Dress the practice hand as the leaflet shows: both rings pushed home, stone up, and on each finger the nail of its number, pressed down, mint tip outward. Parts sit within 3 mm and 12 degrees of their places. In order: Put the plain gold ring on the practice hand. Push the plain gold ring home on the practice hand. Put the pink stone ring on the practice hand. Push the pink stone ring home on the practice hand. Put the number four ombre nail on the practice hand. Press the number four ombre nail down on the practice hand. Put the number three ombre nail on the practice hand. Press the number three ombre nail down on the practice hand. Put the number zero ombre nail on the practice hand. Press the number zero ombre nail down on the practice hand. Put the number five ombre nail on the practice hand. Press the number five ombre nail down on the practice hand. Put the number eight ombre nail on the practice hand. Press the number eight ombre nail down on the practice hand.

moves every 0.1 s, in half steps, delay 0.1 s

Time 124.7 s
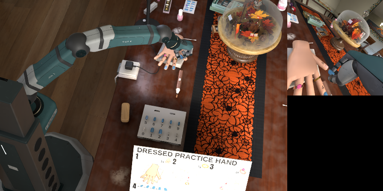C554 R553877578500600503596499527006t515531624i516559625m506544573e443815537

hold
hold
R510506512500498500500
R523514521
R527522524500498500500
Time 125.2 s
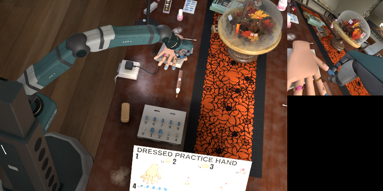C554 R555878580500600503596499528006t515531624i516559625m506544573e445819539

R520522519500498500500
R510520512
R505518505
R502510502
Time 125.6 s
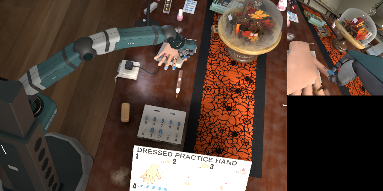C554 R558882583500600503596499529006t515531624i516559625m506544573e448824541

hold
hold
hold
R498500498
hold
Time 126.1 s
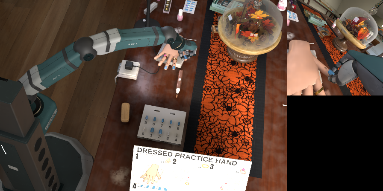C554 R558883583500600503596499529006t515531624i516559625m506544573e448824541

R500502498
hold
R500502500
Ri500499500
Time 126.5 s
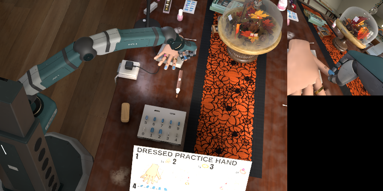C554 R558883583500600503596499529006t515531624i516559625m506544573e448824541

Rt500501500
Rt500499500i500501500
Rt500496500i500504500
hold
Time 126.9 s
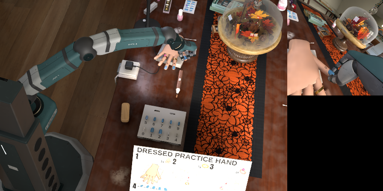C554 R558884583500600503596499529007t515530625i516560625m506544573e448824541

Ri499504500
Rt500499500i499503500m500500501
Rt500501500
Ri500502500
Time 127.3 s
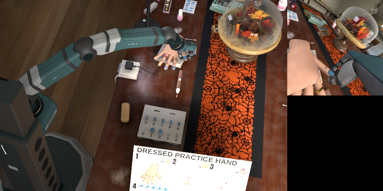C554 R558884583500600503596499529011t515528625i515564625m506544574e448824541

R500496500m500500501
R500492502
R497484506
R495482507
R495486505
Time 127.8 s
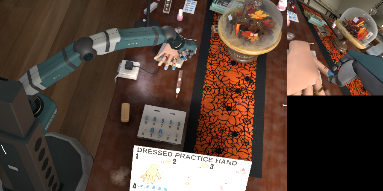C554 R558881584500600503596499529011t515528625i515565625m506544574e448823541

R498494502500500500500
hold
R500500500
Rt500506500i500496500
hold
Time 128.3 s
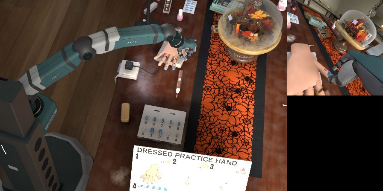C554 R557880584500600504596499529008t515531625i515564625m506544574e448823541

Ri500496500
Rt500505500i500496500
Rt500505500i500496500
Rt500505500i500496500
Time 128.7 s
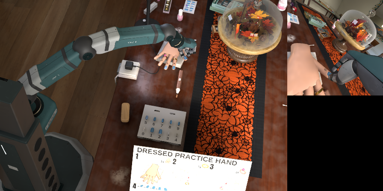C554 R558880584500600504596499529001t515536625i516559625m506544574e448823541

Rt500505500i500495500
Rt500505500i501495500
Rt500505500i501495500
Rt500502500i501496500
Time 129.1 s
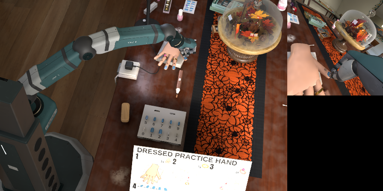C554 R557880584500600504596499529000t515541625i516554626m506544574e448823541

Rt500505498i500495498m500500499
R500504500t501510497i501491497m500500497
R500508500t501509497i501492497
R500510500t501505499i501496499m500500497
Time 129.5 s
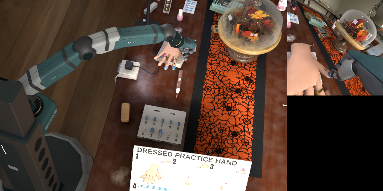C554 R558881584500600504596499529000t515543625i516553626m506544572e448823541

R500508500m500500497
R500506500t501506498i501494498m500500497
R500508500t501510496i501490496m500500497
Rt501511496i502488496m500500497
Rt501508497i502492497m500500497
